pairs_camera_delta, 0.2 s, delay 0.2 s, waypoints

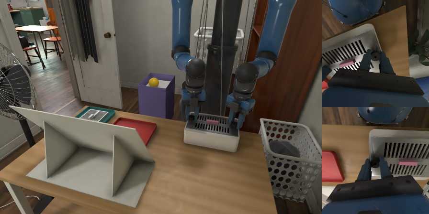R 136 44 881, 0 87 49, 100 4 -7, 27. L 312 69 835, 0 87 49, 68 36 -64, 27. Base. Camera 562, 0 -87 -49

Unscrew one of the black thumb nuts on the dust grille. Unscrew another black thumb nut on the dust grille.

R: position x=-1 y=-1 z=+1 rotation rx=-0.1 ry=-43.8 rz=-24.8 grip=-6 | L: position x=+0 y=+1 z=+0 rotation rx=+0.1 ry=-44.1 rz=-24.6 grip=-6 | base forward=+0 left=+0 turn_left=+0.0
